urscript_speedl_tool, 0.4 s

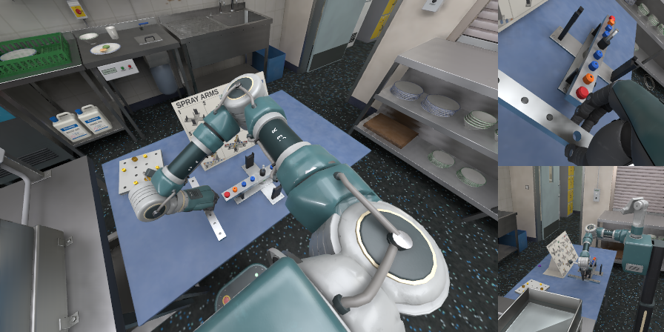R -153 555 228, -1 100 0, 82 1 57, 20, tips 16 28 124, 24 64 125, 5 63 125, -10 43 56, -22 41 51. Base. Head -35 54. Camera 651, 0 81 58, 100 0 0

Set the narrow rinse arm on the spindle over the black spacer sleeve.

speedl(in_tool([0.004, 0.217, -0.059, 0.00, 0.00, 0.00]), a=5)
rq_move(241)
set_thumb([0.000, 0.000, 0.000])
set_index([0.000, 0.000, 0.000])
set_middle([0.000, 0.000, 0.000])
set_ring([0.000, 0.000, 0.000])
set_little([0.000, 0.000, 0.000])
set_base([0.000, 0.000, 0.000])
set_head([0.00, 0.00])
